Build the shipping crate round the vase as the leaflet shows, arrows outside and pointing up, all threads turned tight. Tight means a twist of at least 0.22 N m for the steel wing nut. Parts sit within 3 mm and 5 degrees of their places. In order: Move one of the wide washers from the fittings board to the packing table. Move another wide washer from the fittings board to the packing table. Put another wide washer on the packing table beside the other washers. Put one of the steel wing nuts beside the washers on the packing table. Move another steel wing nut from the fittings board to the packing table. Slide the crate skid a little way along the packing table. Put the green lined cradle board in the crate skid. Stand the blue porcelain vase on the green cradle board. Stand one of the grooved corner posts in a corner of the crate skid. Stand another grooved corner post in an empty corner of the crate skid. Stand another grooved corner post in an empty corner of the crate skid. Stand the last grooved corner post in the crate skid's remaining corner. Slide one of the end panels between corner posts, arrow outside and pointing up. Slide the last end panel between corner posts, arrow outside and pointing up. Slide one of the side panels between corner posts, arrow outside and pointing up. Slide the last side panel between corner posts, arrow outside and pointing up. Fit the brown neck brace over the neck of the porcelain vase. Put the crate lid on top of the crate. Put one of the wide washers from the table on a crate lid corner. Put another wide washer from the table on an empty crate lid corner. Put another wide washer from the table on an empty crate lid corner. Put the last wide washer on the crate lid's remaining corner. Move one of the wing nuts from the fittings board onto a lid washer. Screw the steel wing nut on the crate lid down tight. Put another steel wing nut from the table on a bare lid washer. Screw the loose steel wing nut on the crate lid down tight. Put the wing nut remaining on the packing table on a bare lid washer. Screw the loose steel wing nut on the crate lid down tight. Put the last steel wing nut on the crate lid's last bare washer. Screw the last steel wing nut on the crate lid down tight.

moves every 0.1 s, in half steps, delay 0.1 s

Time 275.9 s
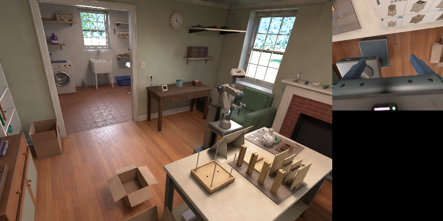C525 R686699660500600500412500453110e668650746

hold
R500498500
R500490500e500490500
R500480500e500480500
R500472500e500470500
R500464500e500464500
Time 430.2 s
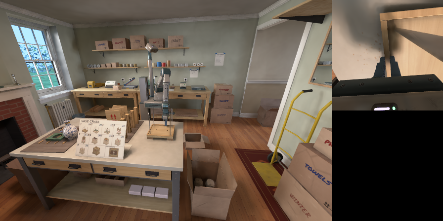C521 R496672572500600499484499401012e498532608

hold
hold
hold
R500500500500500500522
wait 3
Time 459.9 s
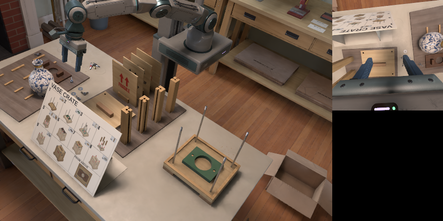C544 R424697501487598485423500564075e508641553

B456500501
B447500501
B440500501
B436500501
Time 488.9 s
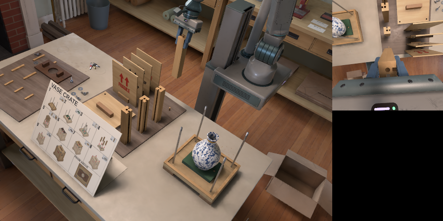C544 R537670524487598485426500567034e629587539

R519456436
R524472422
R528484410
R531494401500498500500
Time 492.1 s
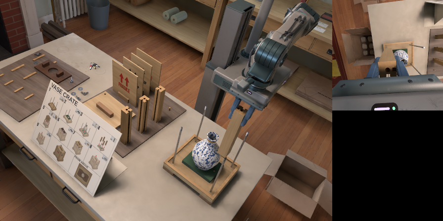C544 R578662405488598485424501564034e633610488

R509514493
R502514498
R500512500
R500508502
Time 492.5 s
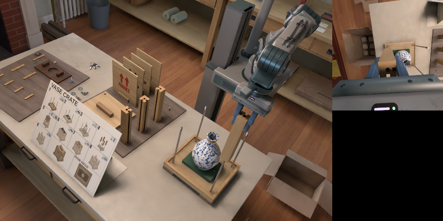C544 R579665404488598484424501564034e634611487

R500504502
hold
hold
hold
R500508500
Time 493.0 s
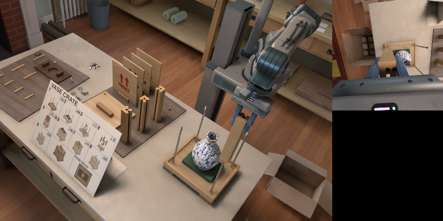C544 R579666404488598484424501564034e634611487

R500522500
R500544498502498500500
R500562498
R500576498
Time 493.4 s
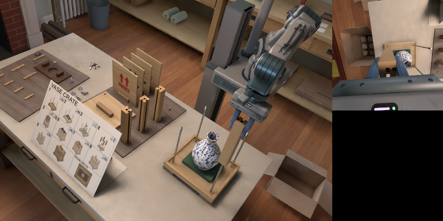C544 R579675404488598485423500564034e634612486

R502584500
R502592500
R502598500
R502600500e505526476
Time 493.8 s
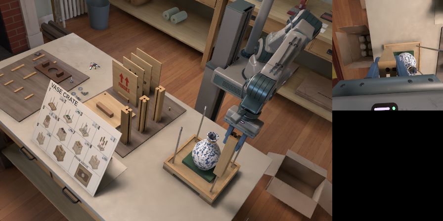C544 R579694403488598485423500564034e635615483

R502596500e503528474
R502592500e499528476
R502584500e494528477
R502562500e496522483
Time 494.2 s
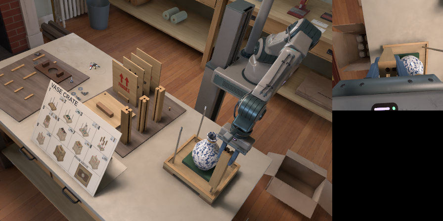C544 R579712404488598485423500564034e635619479

R502538500e497514490
R502516498e499506494
Re500504498
hold
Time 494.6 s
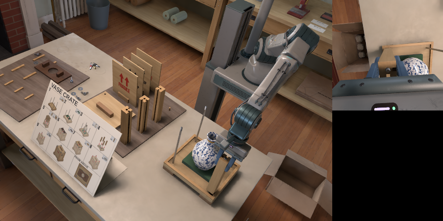C544 R579719404488598485423500564034e634623476

R502498500
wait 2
R502500500
R500502500502500500500
R500506502504500500500
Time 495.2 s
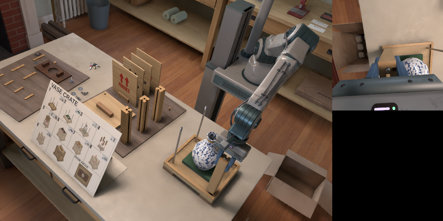C544 R579719404488598485423500564034e634623476

R500510500
R502512502
R502510500500500500500
R502510498498500500500
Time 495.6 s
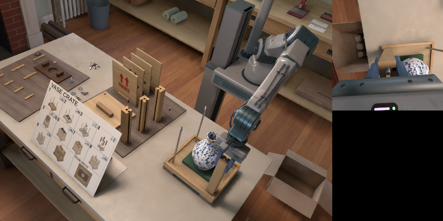C544 R579722404488598486423500564034e634624476

R502508496
R502508496498500500500
R502508496
hold
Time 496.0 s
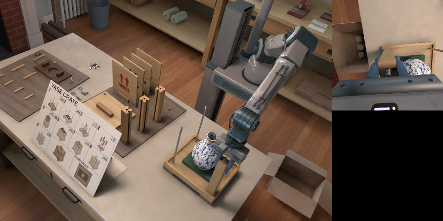C544 R579723404488598485423501564034e634625475

R502504496
hold
hold
hold
R500500500500500500500
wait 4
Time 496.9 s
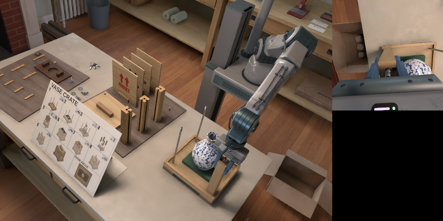C544 R579724404488598485423501564034e633625475

hold
hold
hold
R500500500500500500522
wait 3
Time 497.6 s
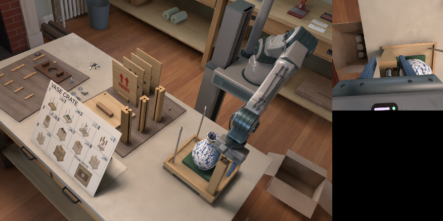C544 R579724404489598485423501564056e633625475

R500498500
R500488500
R502472498498500500500
R502446500
R500426504
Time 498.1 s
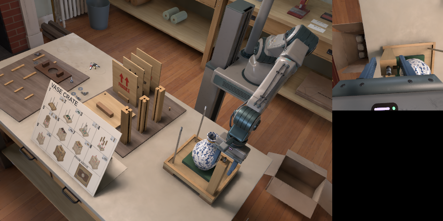C544 R579720403489598484423501564056e634624476

R493420511
R486426523
R473444543502500498500
R463464564504500496504
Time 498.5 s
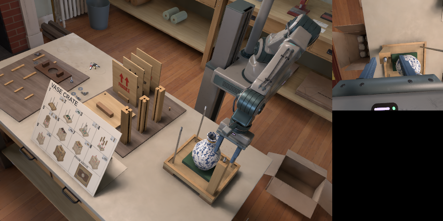C544 R577704407489598484423501564056e634617482

R453480577504500496500
R451488585504500496500
R446494591504502496500
R443498597504502496500
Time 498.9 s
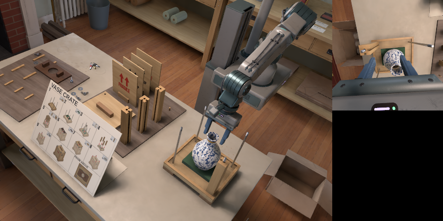C544 R568700423491599487423502564060e630610490

R443500597506500497500
R446500595506500499500
R448500593504502498500
R446502593504502496500
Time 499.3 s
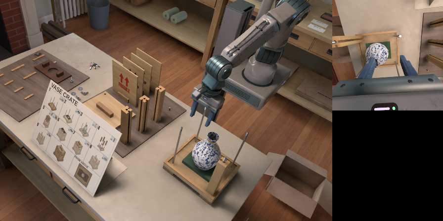C544 R556700443493599490424501565060e625605497

R443500597504502496500
R443500597506500497500
R445500597506500497500
R444500595504502496500
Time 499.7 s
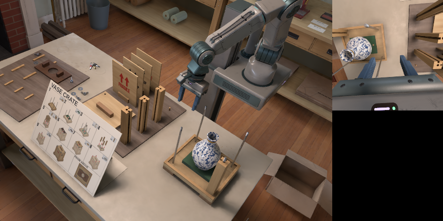C544 R543700466496600494424501565060e617602505

R444500595504502496500
R443500597504500496500
R444500595506500497500
R444498593
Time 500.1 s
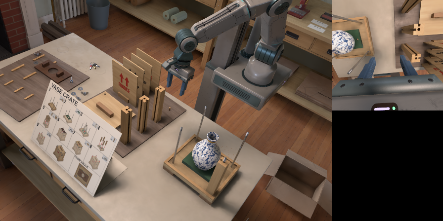C544 R533700484498600496425501566060e611602509

R448498591504502498500
R453500585504502496500
R463500560
R478500536
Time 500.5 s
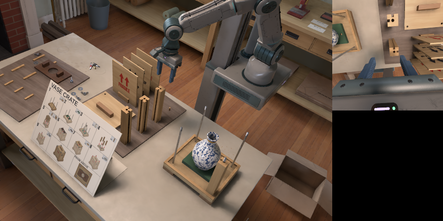C544 R521700503500600499425501566060e602605514

R492500515502500500500
hold
hold
hold
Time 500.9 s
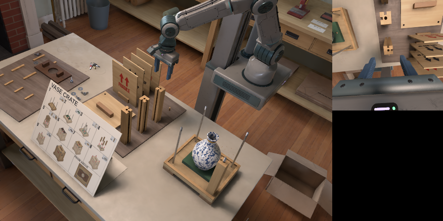C544 R520700505500600500425500566060e601605515

hold
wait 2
R502508500
R502520500
R500544502
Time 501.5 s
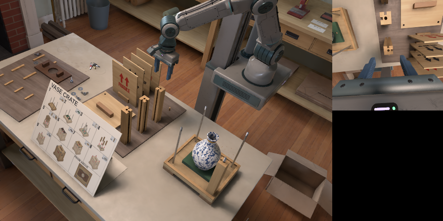C544 R521700505500600500425500566060e601605514

R500564504
R499578506
R502582504
R502576504
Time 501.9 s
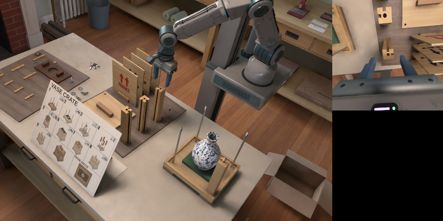C544 R521713506500600500425500566060e597609512

R500566502
R500554502
R500542500
R500526500
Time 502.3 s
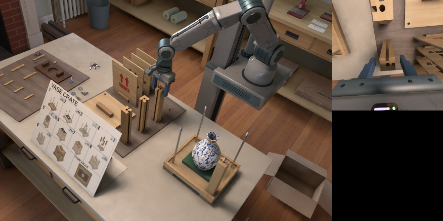C544 R521727507501600500425500567060e591615510

R500516500
hold
R500502500
R500500500500500500460
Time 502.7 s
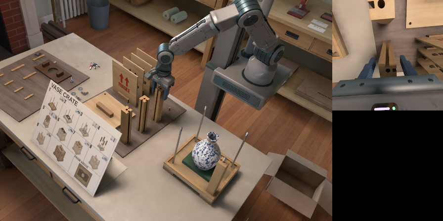C544 R521731507500600500425500567060e589617509

R500500500500500500460
R500498500500500500460
R500498500500500500490
R500498500500500500490
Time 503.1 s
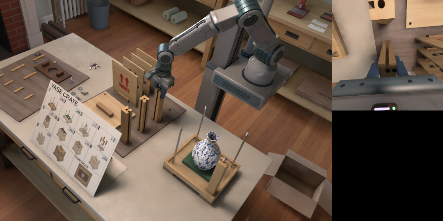C544 R521731507501600500425500567034e589617509

R500500500500500500490
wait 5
R500488500
R502472500
R506446503
R513424505
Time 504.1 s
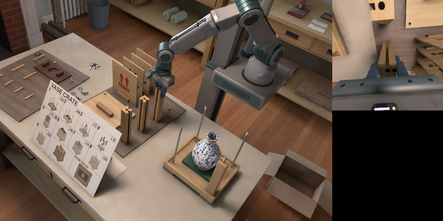C544 R521729507500600500425500567034e590615510

R527412511
R543412515
R554416520
R560418523498502498500
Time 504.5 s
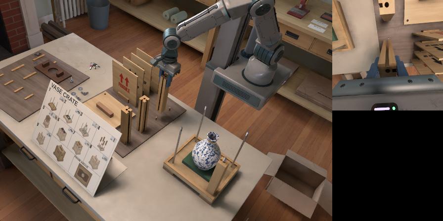C544 R526712509500600500425500566034e601605514

R564420523
R566418525
R568418525
R570416526
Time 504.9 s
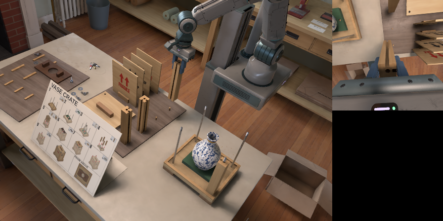C544 R539695513500600499426501567034e616594525

R570418526
R568420525
R564424519
R563428511
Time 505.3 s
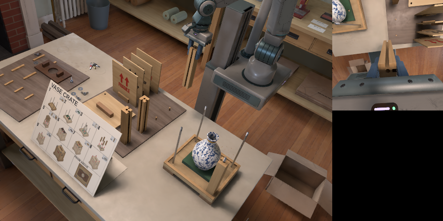C544 R555675519500600499426501567034e636586546

R561436496
R558446480
R555458458
R551472439500498500500
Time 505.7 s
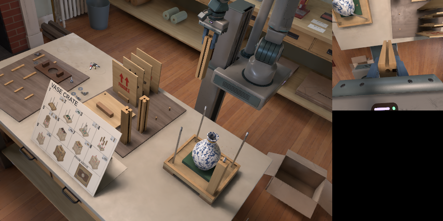C544 R568662517500600500426501567034e644585559

R547484423
R544492412
R543496402
R541498398500498500500
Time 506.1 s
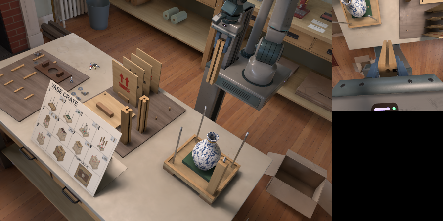C544 R577659500500600500425500566034e643585556

R543498396
R541500400
R541500400
R541500402500498500500
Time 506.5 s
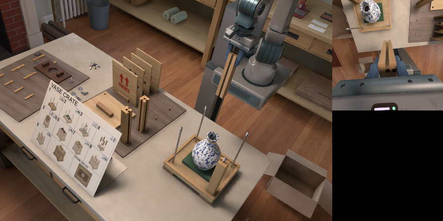C544 R585659481500600500425500566034e641585548

R543498400
R543498402
R540500404498498502500
R536500409
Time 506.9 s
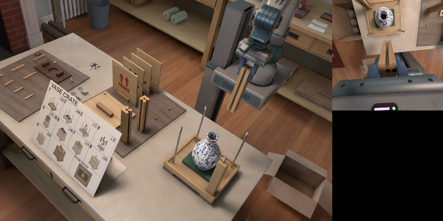C544 R595659458500600501424500565034e639587531

R527500433
R516498460
R508498483
hold
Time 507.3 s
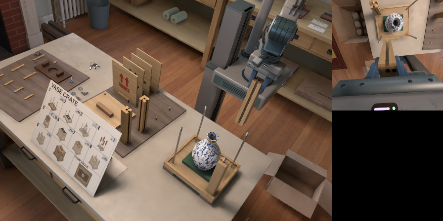C544 R600659445500600500423500564034e639589524

hold
hold
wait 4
R498498502
hold
